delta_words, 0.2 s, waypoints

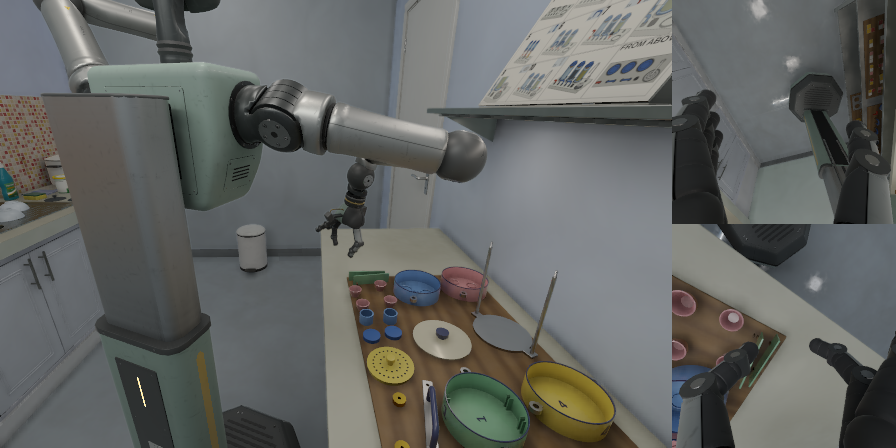R 30 398 867, -18 98 11, -65 -20 73, 52, tips 0 -36 145, 23 103 129, 0 34 146, -23 103 129. L -544 64 1180, 0 100 0, 94 0 -34, 126, tips 0 76 145, 23 -74 147, 0 -74 147, -23 -74 147. Base. Camera 1367, 1 35 94, 100 -2 0

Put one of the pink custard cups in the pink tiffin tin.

R right 18 down 7 near 22 tipnear 1 tipright 3 close 1t500501500i500500500m500499500r500500500 L right 0 tipaway 0 B500500500
